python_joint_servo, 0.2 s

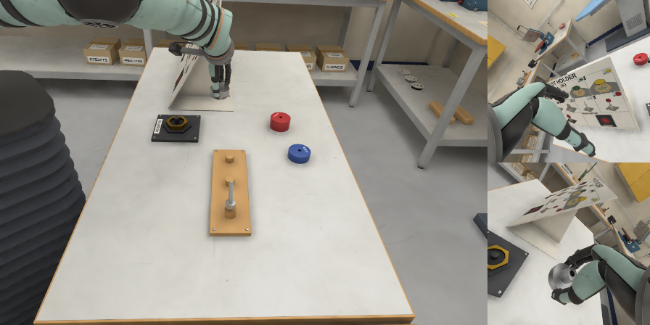R joints 86 90 -100 107 108 -31 3, 484 -333 140, 1 -1 -100, 83 56 0, 41, tips 12 12 104, 20 66 105, 5 65 105. L joints 115 27 -75 92 110 -108 124, 460 -82 332, 0 0 -100, -100 0 0, 81, tips 13 10 103, 18 -89 104, 3 -90 105. Torso joints 303. Base. Camera 19 -908 525, 54 55 -64, 74 -67 5
right.servo_j([1.495, 1.571, -1.745, 1.874, 1.883, -0.547, 0.055])
right.gripper.move(0.041)
right.move_thumb(0.012, 0.012, 0.104)
right.move_index(0.020, 0.066, 0.105)
right.move_middle(0.005, 0.065, 0.105)
left.servo_j([2.000, 0.479, -1.315, 1.609, 1.921, -1.885, 2.168])
left.gripper.move(0.081)
left.move_thumb(0.013, 0.010, 0.103)
left.move_index(0.018, -0.089, 0.104)
left.move_middle(0.003, -0.090, 0.105)
torso.move(0.303)
base.move(0.000, 0.000, 0.000)

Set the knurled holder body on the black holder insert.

right.servo_j([1.480, 1.564, -1.739, 1.952, 1.948, -0.540, -0.100])
right.gripper.move(0.026)
right.move_thumb(0.013, 0.026, 0.102)
right.move_index(0.019, 0.059, 0.104)
right.move_middle(0.005, 0.058, 0.104)
left.servo_j([2.003, 0.479, -1.315, 1.608, 1.923, -1.886, 2.168])
